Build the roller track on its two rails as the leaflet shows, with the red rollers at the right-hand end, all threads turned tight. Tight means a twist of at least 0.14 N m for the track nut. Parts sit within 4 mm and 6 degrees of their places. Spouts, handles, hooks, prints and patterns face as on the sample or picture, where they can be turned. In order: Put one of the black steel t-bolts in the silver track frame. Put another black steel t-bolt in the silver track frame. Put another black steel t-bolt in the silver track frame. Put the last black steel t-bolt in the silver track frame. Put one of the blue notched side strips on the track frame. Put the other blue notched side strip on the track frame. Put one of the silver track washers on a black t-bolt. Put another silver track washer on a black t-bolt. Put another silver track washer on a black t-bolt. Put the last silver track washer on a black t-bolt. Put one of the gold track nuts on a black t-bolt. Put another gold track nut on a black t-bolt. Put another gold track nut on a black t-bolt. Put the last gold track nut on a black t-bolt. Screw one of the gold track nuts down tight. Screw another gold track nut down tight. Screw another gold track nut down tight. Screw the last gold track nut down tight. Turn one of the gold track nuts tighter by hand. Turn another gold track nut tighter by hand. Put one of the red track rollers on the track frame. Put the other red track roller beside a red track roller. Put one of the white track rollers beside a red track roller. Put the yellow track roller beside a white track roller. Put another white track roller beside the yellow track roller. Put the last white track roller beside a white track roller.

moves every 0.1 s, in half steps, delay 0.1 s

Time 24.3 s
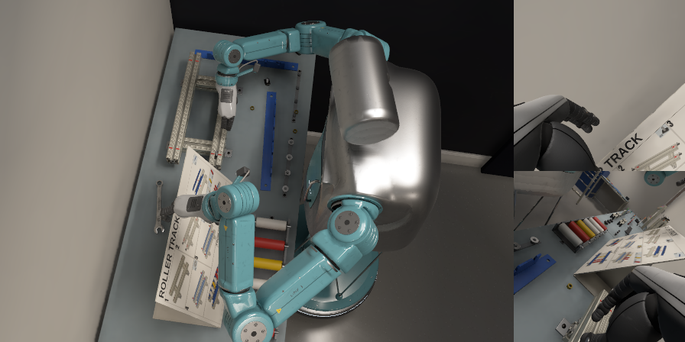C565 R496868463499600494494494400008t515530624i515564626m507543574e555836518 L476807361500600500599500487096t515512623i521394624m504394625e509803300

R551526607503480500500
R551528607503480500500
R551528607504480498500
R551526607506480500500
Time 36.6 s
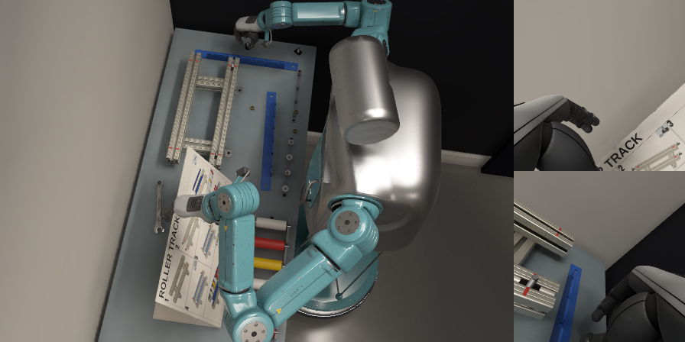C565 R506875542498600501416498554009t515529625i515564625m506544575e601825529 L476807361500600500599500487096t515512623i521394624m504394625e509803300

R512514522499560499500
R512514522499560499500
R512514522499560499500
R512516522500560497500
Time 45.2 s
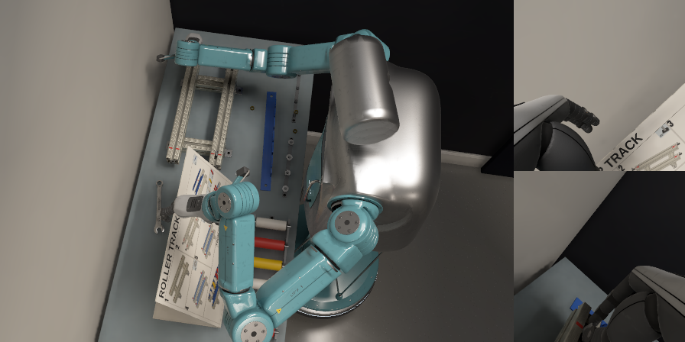C565 R464875525501600508515492599000t515536624i516556626m507544566e533837495 L476807361500600500599500487096t515512623i521394624m504394625e509803300

Rt500498500i500503500
Rt500497500i499503500
Rt500494500i499506500m500500502
Rm500498504
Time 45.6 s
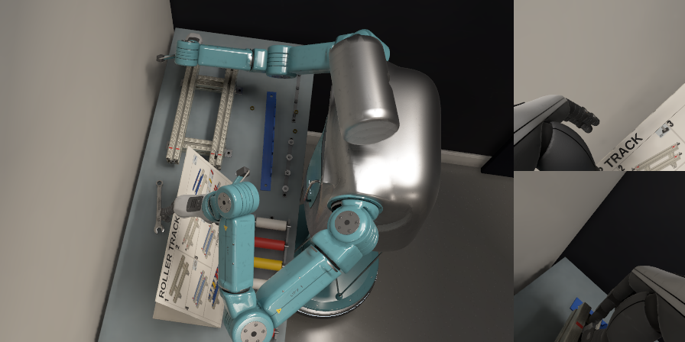C565 R464875525501600508515492599003t515534624i516559626m507544567e533837495 L476807361500600500599500487096t515512623i521394624m504394625e509803300

Rt500497500m500499504
Rm500499504
hold
Rm500500502
Rm499501502
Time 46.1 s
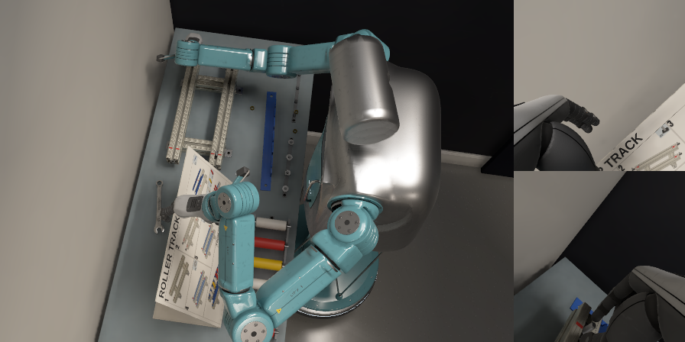C565 R464875525501600508515492599008t515530624i515564626m507543573e533837495 L476807361500600500599500487096t515512623i521394624m504394625e509803300

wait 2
R507476501500498500500m500500501
R520452505500496500500
R559456516497484500500
R597474525496474499500e606534568
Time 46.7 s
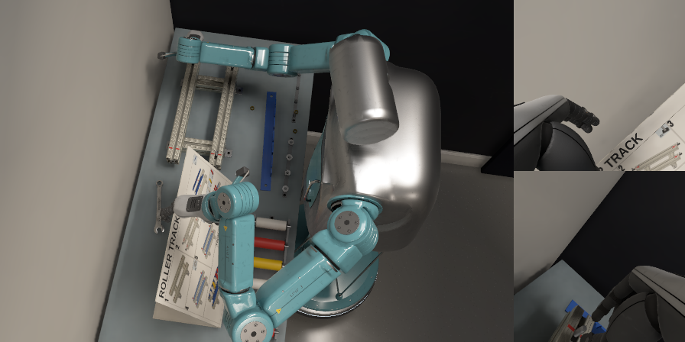C565 R466870525500600509513491599009t515530624i515564626m506543574e534837497 L476807361500600500599500487096t515512623i521394624m504394625e509803300

R621494531496468499500
R627506534496466499500
R627516531497466500500
R627522531499466499500
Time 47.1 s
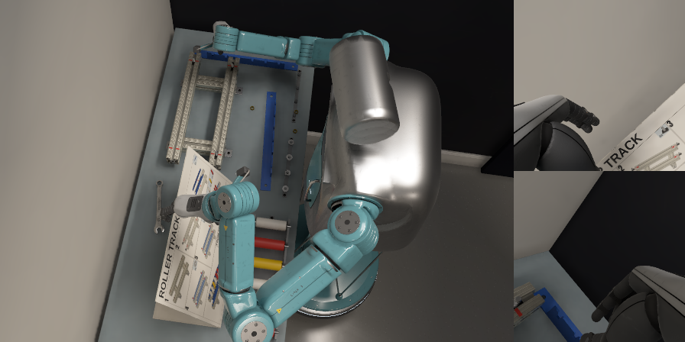C565 R489867532499600506492494599009t515530624i515564626m506543574e560844512 L476807361500600500599500487096t515512623i521394624m504394625e509803300

R623526529497466497500
R618528528497466497500e660470510
R620530530497468497500e658472477
R624530531497468497500e654462460
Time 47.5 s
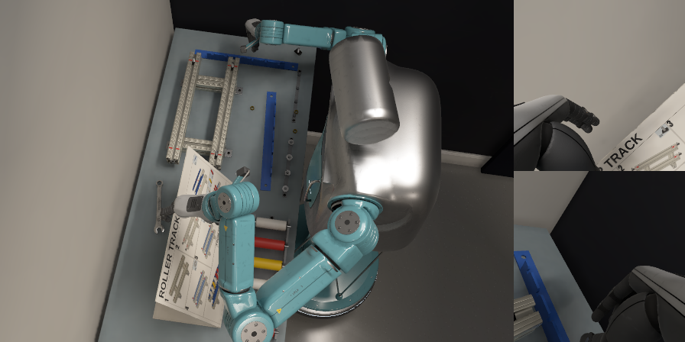C565 R515872538498600504466496594009t515530624i515564626m506543574e596840518 L476807361500600500599500487096t515512623i521394624m504394625e509803300

R626530532497468497500
R624528531497468497500
R611524530499472499500
R594520525500476497500e573456451
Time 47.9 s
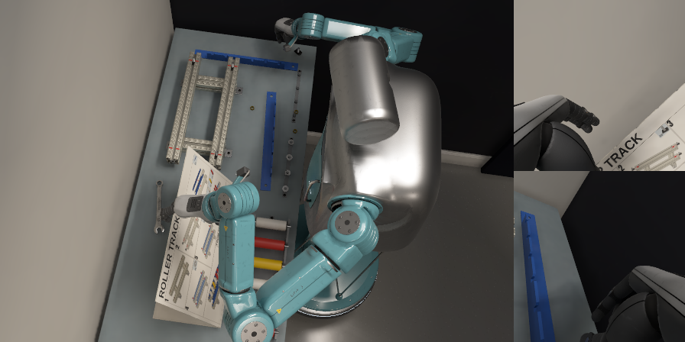C565 R541878545499600500445499583009t515530624i515564626m506543574e627830509 L476807361500600500599500487096t515512623i521394624m504394625e509803300

R567516519500482497500e542484455
R543512513499488499500e523500464
R521506506500494500500e509502481
Re503504491
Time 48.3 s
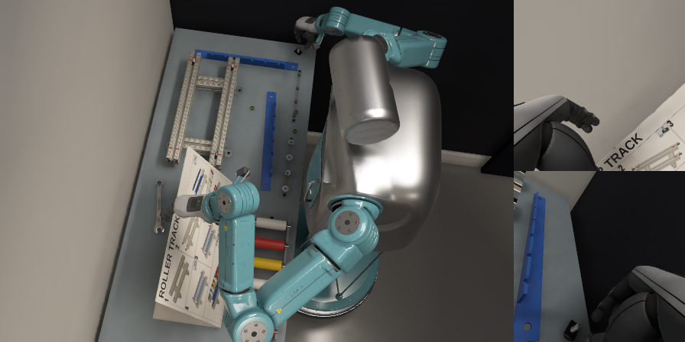C565 R556882549500600500433500575009t515530624i515564626m506543574e638824501 L476807361500600500599500487096t515512623i521394624m504394625e509803300

hold
hold
R489514500500498500500
R477526504499496499500
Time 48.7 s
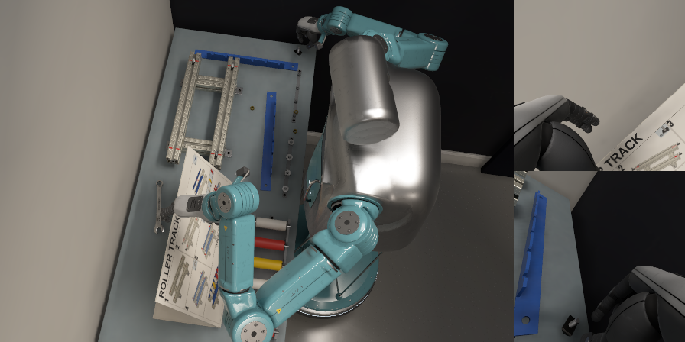C565 R557882549500600500433500574009t515530624i515564626m506543574e638825499 L476807361500600500599500487096t515512623i521394624m504394625e509803300

R479530505499496499500
R486528503500496500500
R493526502
R497522500
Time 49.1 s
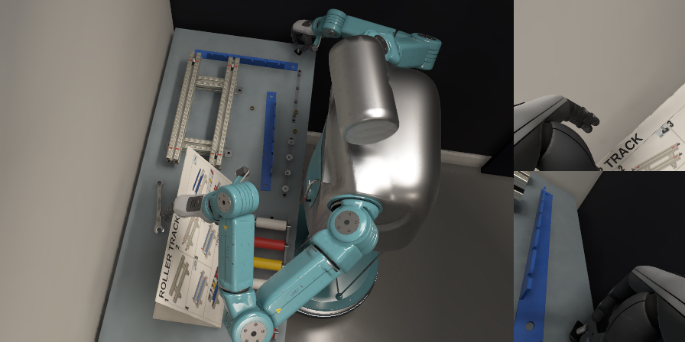C565 R553888550500600500431500572009t515530624i515564626m506543574e635828502 L476807361500600500599500487096t515512623i521394624m504394625e509803300

R500514500
hold
hold
hold
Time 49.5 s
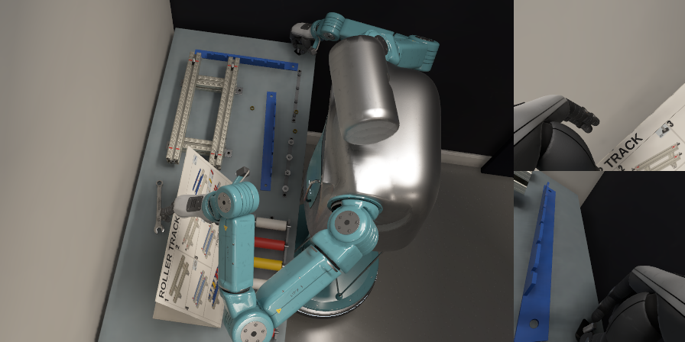C565 R553891550500600500430500572009t515530624i515564626m506543574e634829501 L476807361500600500599500487096t515512623i521394624m504394625e509803300

Rt500505500i501493500
hold
Rt500505500i501492499
Rt500505500i501492499
Rt500505500
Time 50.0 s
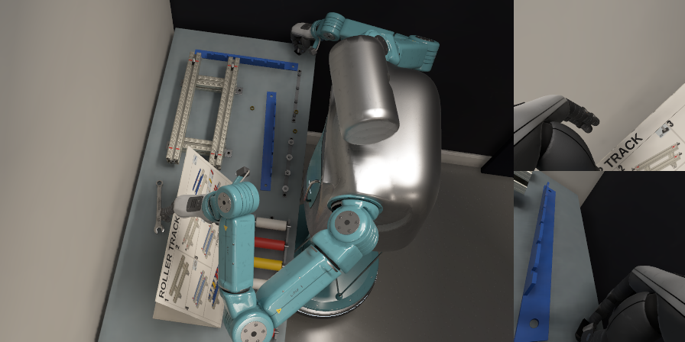C565 R553891550500600500430500572001t515534625i516557626m506543574e634829501 L476807361500600500599500487096t515512623i521394624m504394625e509803300

Rt500501499i500499499
Rt501505498i501496498m500500499
Rt501509497i501492497m500500497
Rt501511496i501490496
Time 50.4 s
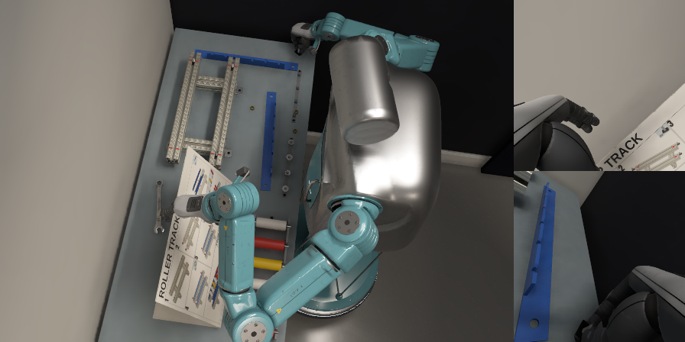C565 R553891550500600500430500572000t515535625i516555626m506543574e634829501 L476807361500600500599500487096t515512623i521394624m504394625e509803300

Rt501510497m500500497
R496488496500498500500i502490496m500500497
R488468486500494500500m500500497
R470456467500482500500m500500497
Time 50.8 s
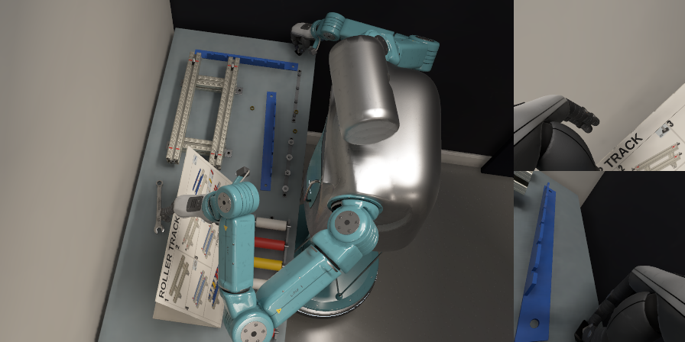C565 R552890550500600500430500571000t515537624i516554625m506544570e634829501 L476807361500600500599500487096t515512623i521394624m504394625e509803300

R445456438501466501500
R431460419501456501500m500500497
R425462411500452500500
R422464408499452501500m500500497
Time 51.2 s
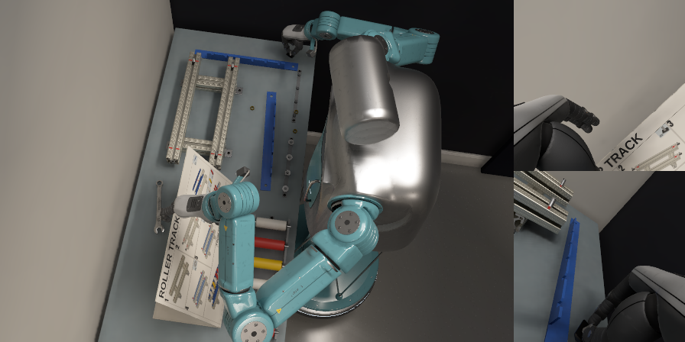C565 R543881538500600501416499555000t515537624i517554625m506544567e633825506 L476807361500600500599500487096t515512623i521394624m504394625e509803300

R420466407499450501500e451486564
R422468408499450501500m500501497e437484570
R420470410499450501500
R420470407499450501500
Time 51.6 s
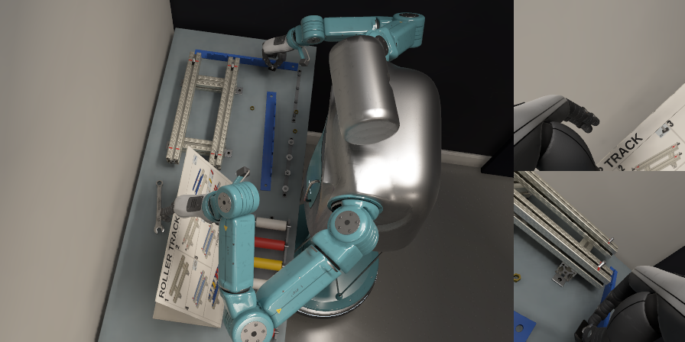C565 R526874518499600501402499521000t515537624i517554625m506544564e623823519 L476807361500600500599500487096t515512623i521394624m504394625e509803300

R420468407499450501500
R423470412499454501500e382464565
R434474425499460501500
R440476433499464501500e411522508
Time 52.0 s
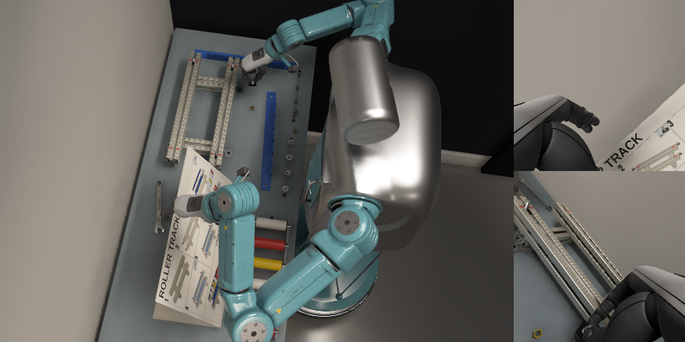C565 R510867498499600500401499485000t515537624i517554625m506545563e600818534 L476807361500600500599500487096t515512623i521394624m504394625e509803300

R434476425497460503500e410572474
R422478411497452503500e389580457
R416484405499448501500e375564452
R416490405499448501500
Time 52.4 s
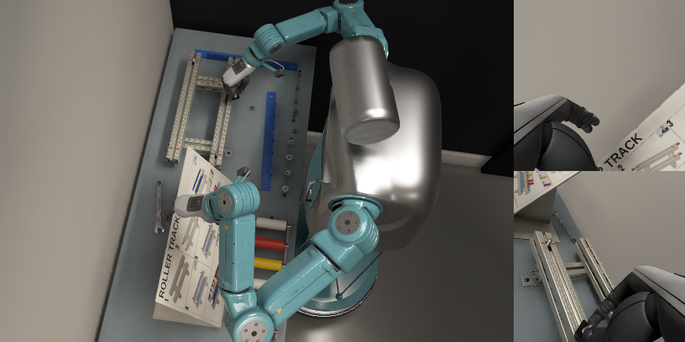C565 R496863482498600499410498456000t515537624i517554625m506545563e579828530 L477807361500600500599500487096t515512623i521394624m504394625e509803300

R417496404497450503500
R417498404497450503500
R417498404499450501500
R416498405499448501500
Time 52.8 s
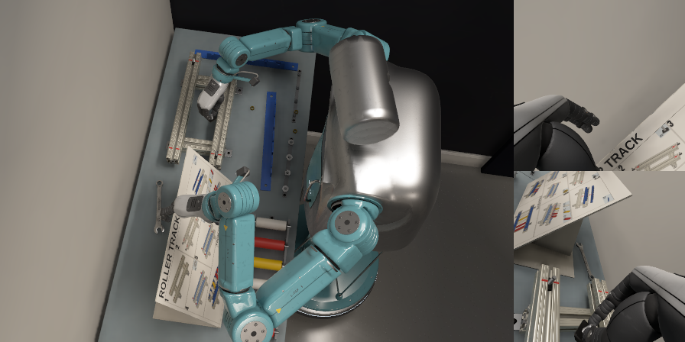C565 R479862461498600497433497426000t515537624i517554625m506545563e552835517 L476807361500600500599500487096t515512623i521394624m504394625e509803301

R417500407497448503500
R420504407497450503500
R428526416499456501500
R438552429499462501500
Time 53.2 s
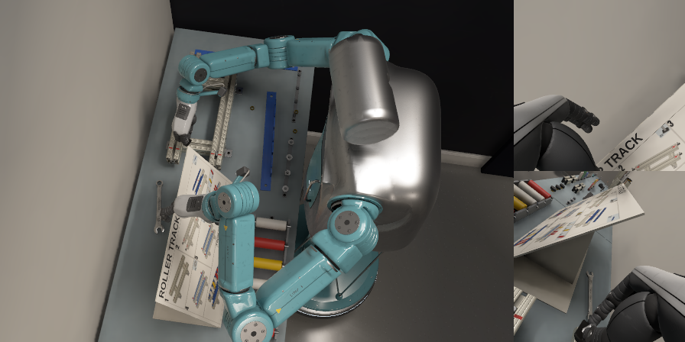C565 R461862440499600495466495406000t515537624i517554625m506545563e528831498 L476807361500600500599500487096t515512623i521394624m504394625e509803301

R456560451500474503500
R472554471500484503500
R485536489
hold
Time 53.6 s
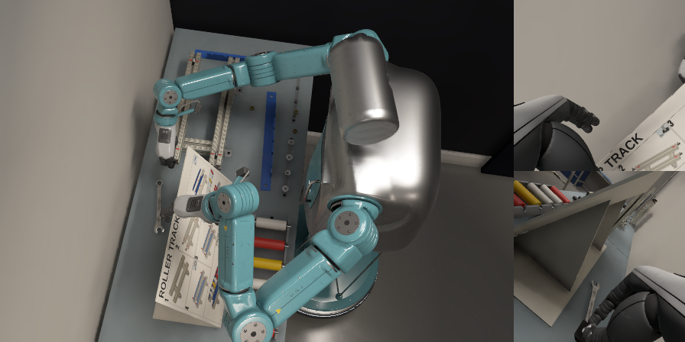C565 R451873428499600495487495401000t515537624i517554625m506545563e518825479 L476807361500600500599500487096t515512623i521394624m504394625e509803300

hold
hold
hold
R502500507497488500500
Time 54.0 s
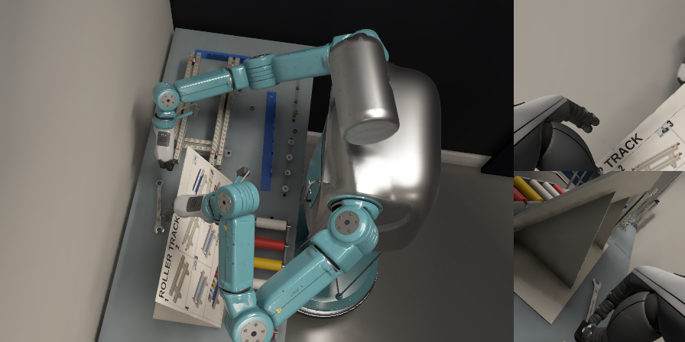C565 R451874428499600495487495401000t515537624i517554625m506545563e517825478 L476807361500600500599500487096t515512623i521394624m504394625e509803300

R502500513494480500500
R501500514496484502500
R500500511
R502500510
